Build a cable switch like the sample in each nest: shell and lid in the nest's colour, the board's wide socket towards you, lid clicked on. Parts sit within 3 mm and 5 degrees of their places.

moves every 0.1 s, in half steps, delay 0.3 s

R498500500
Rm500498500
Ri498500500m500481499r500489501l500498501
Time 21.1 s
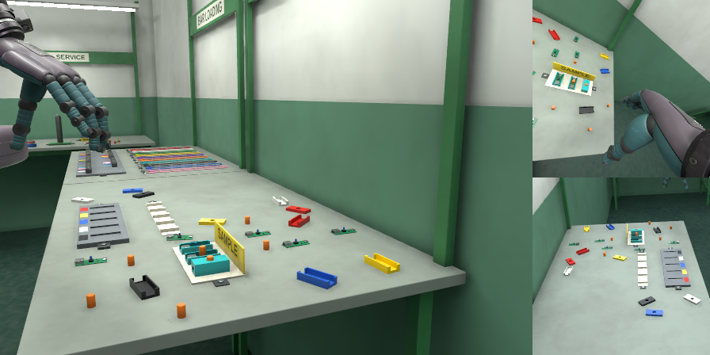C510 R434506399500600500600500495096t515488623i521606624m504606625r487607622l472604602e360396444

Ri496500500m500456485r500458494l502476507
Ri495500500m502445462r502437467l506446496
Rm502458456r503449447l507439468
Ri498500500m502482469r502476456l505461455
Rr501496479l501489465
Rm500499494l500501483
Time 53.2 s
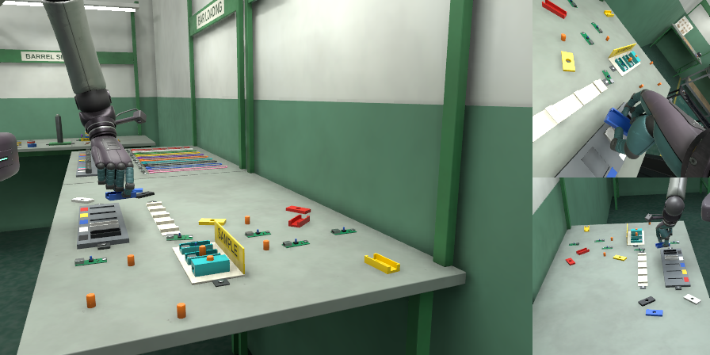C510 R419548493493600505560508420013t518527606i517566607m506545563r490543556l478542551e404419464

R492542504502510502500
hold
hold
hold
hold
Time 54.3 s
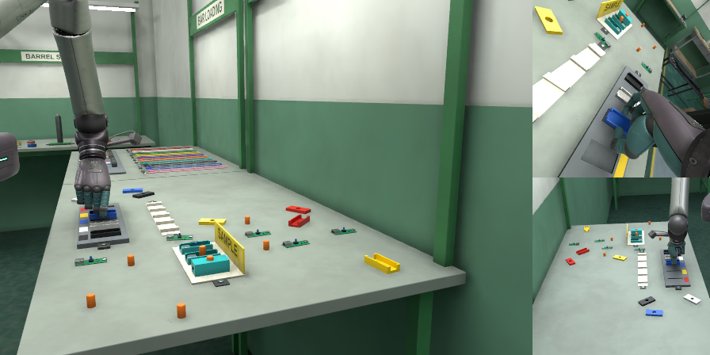C510 R406562503491599509537512408013t518527606i517566607m506545563r490543556l478542551e405433477

R500502498502500494500
R498502496504500492500
R498502496502500492500
R500502496498500494500
R498502498490500492500
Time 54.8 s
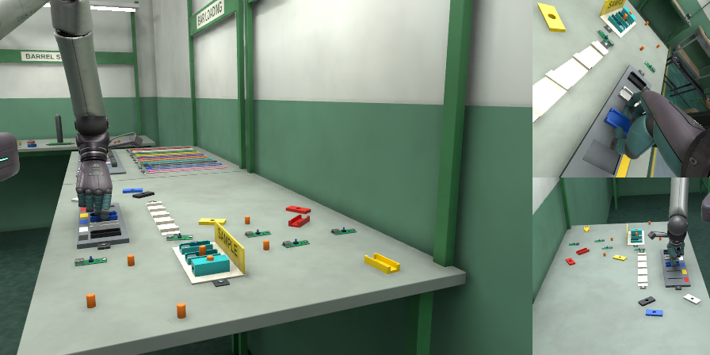C510 R407564503491599511539514409013t517527606i517566607m506545563r490543556l478542551e405433477

R498504500482500492500
R496504502484500494500
hold
hold
hold
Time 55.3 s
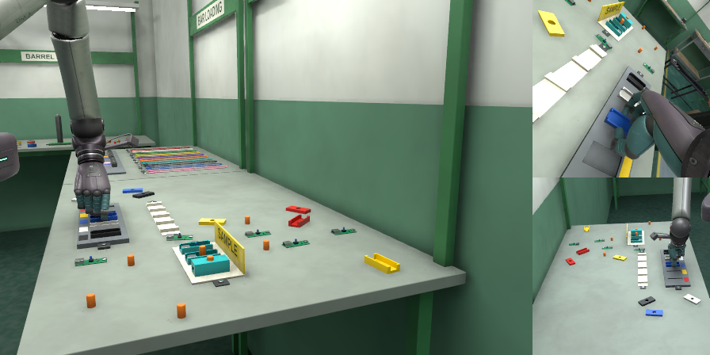C510 R407564503497600507539508408013t517527606i517566607m506545563r490543556l478542551e403435480

Rt499505498i501493497
R500498498t500502499i501498499
R500496498t500499500i500501500
R500490498t500496500i500503500
R500470498500494498500t499494502i499505500
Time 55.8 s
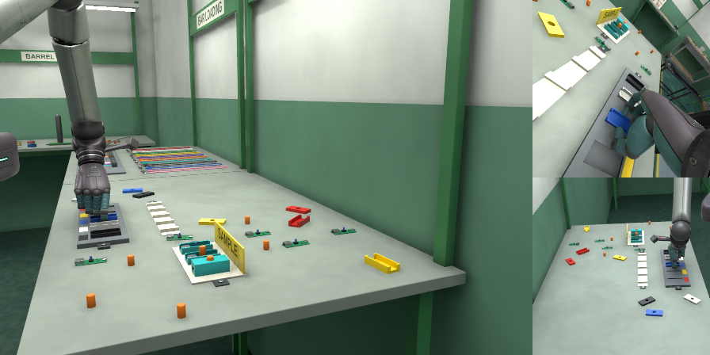C510 R407565503498600503539504408013t517527606i517566607m506545563r490543556l478542551e402436481

R506448494500486498500t499491501i499509500m500499505r500500503l501498502
R534430481500466498500t499494500i499507500m500499506r500499504l501497503e489438458
R569426465498450500500m500500506r500498507l500499504e495428440
R605444448498436500500m500500506l500499503
R629470439498432498500m500500505r500500503
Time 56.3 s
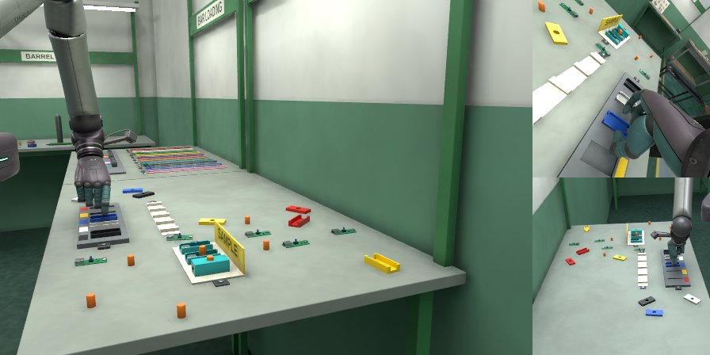C510 R407559502498600503544503410024t517519608i517574608m506544565r490543558l478540552e401433479

R641488433500432498500m500499504r500500502l501500502
R643496431500436498500m500500502r500500502l501500502
R644498429500438498500e531480445
R646500429500440498500r500500502l500500502e533486451
R646498429500444498500r500499501
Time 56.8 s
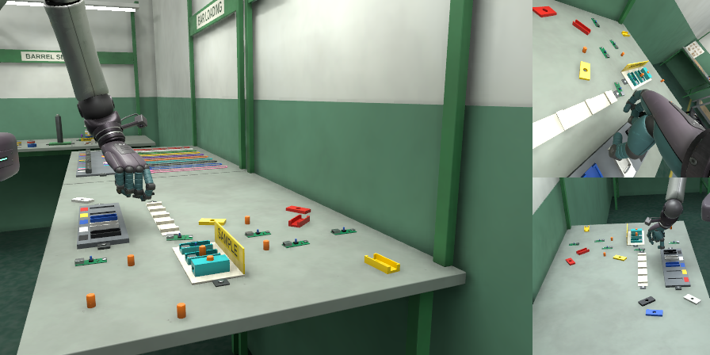C510 R433550491498600501581503441027t516518607i516576608m506543573r490541564l479539557e404420465

R645498431500446498500l500500502
R645498431500450496500
R646500429500452496500
R646500429502456498500
R646498429502458498500
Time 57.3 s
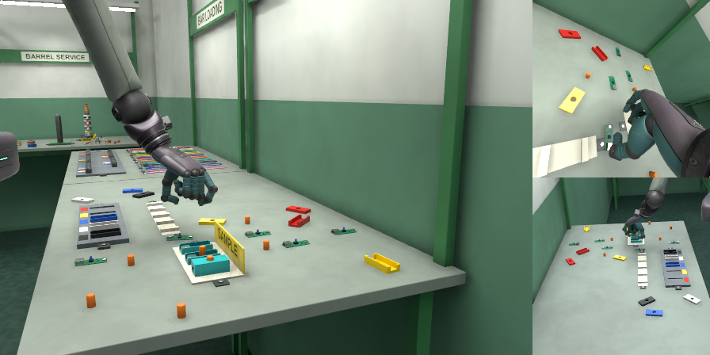C510 R465550476498600500598502482027t516518607i516576608m506544574r490540566l479539559e412417453

R646498429502460498500
R648498429500464498500
R648498429502468498500
R648498429502470498500
R648498427502474498500e563574451
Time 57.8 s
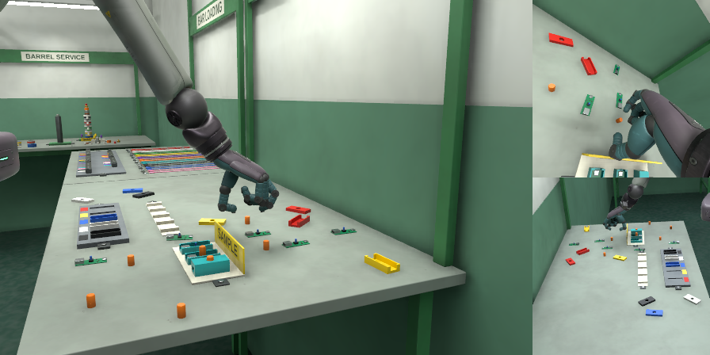C510 R498550461499600500599501515027t516518607i516576608m506544574r490540566l479539560e426422439

R648498429502476498500e561588467
R647500431502478498500
R643504433502480498500
R629526439500484498500
R605552450500488498500
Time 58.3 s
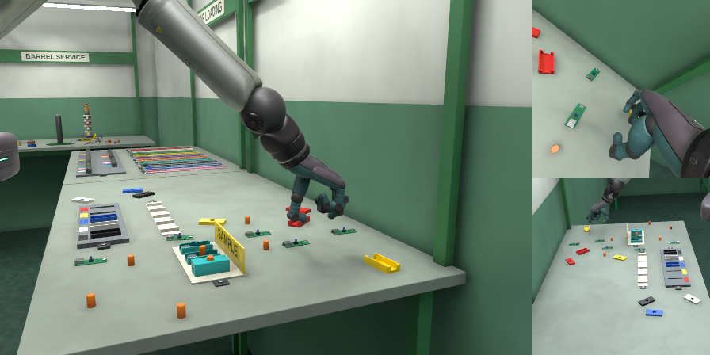C510 R531550445499600500593501536027t516518607i516576608m506544574r490540566l479539560e440436427

R565566469
R528562485
R506538498
R500516500502500498500
hold
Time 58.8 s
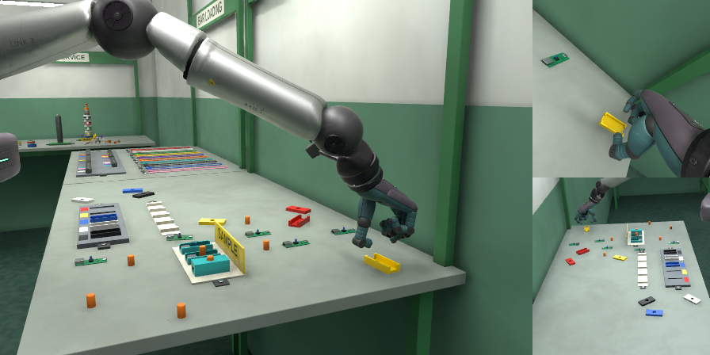C510 R554559434499600499589502546027t516518607i516576608m506544574r490540566l479539560e452466421

hold
hold
R496510498t501506500i501494500
R496520498i500498500
R496522498t500504499i500497499m500500499r500500499l500500499
R498514498t500507500i500495500m500500501r500501500l501500500
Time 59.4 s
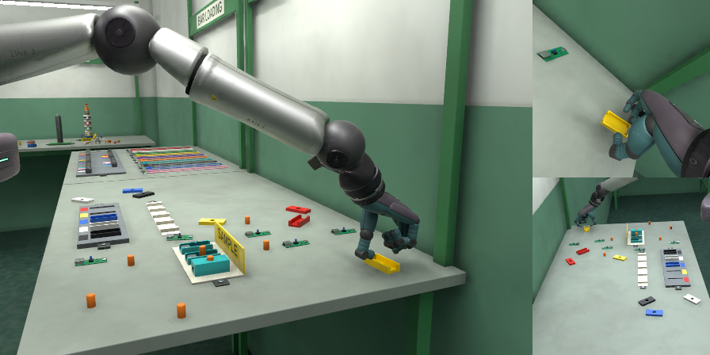C510 R555563434499600500589500546027t516518607i516576608m506544574r490540566l479539560e453471420

R498506500r500500501
Rm500500501r500500501
Rt501500500i500496500
Rt500497499i500498499m500500499r500500499
Rt500500498i501495498m500500497r500500497l500500498
